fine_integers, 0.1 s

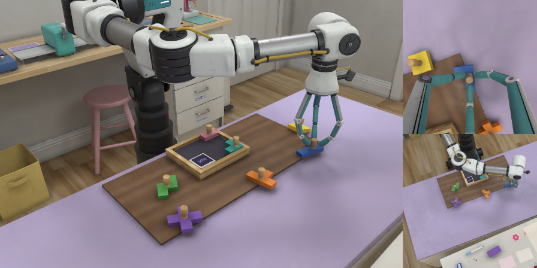R 583 158 49, 0 0 -100, 66 -76 0, 26, tips 0 -20 200, 16 10 199, -17 10 199. Camera 1094 -602 590, -69 52 -51, 62 79 -4
58272,15827,4861,29415,10987,46,2582,0,-1958,19982,1650,969,19931,-1652,981,19945

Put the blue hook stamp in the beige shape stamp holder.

58238,15766,4438,29411,10985,24,2525,0,-1952,19985,1643,954,19933,-1717,1054,19940
